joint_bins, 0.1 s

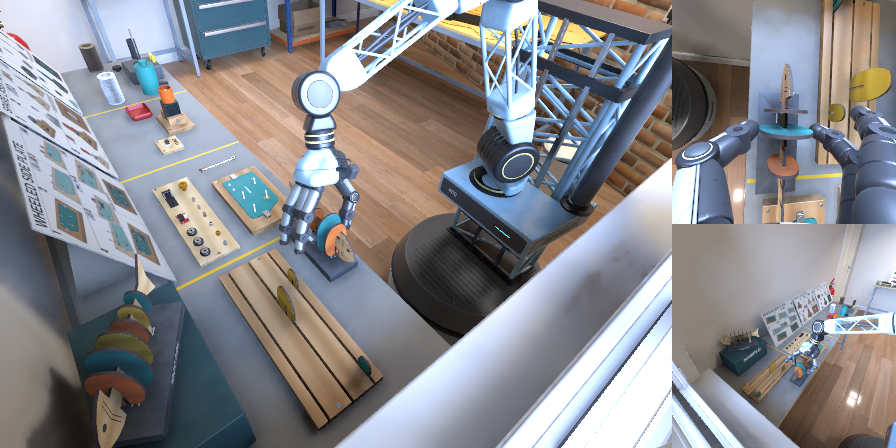R joints 22 17 19 102 20 59 -22, 694 33 860, 11 38 -92, 98 10 16, 67, tips 0 -46 176, 30 95 176, 0 45 178, -30 94 176. Torso joints 182. Camera 985 522 1439, -38 -60 -71, -86 52 2

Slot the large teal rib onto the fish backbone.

128 128 128 128 128 128 128 128 128 124 128 128 134 125 128 131 128 128 135 125 128
